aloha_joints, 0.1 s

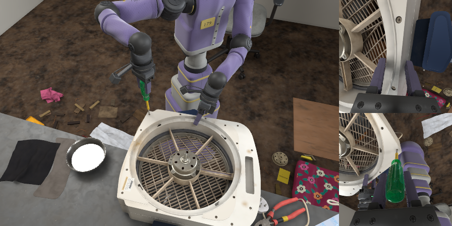R joints 59 98 -48 110 -84 95 87, 261 -377 1007, -1 -1 -100, -96 -29 1, 27. L joints 50 -18 -63 56 40 -65 105, 350 -206 829, 12 -46 -88, -68 61 -41, 33. Torso joints 362. Camera 843 -578 1636, -55 28 -78, 45 89 0
[0.881, -0.315, -1.100, 0.974, 0.695, -1.143, 1.827, 0.48, 1.035, 1.712, -0.838, 1.925, -1.461, 1.658, 1.521, 0.40, 0.362]

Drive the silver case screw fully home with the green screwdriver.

[0.878, -0.309, -1.101, 0.988, 0.689, -1.138, 1.832, 0.00, 1.008, 1.748, -0.841, 1.944, -1.444, 1.613, 2.030, 0.00, 0.362]
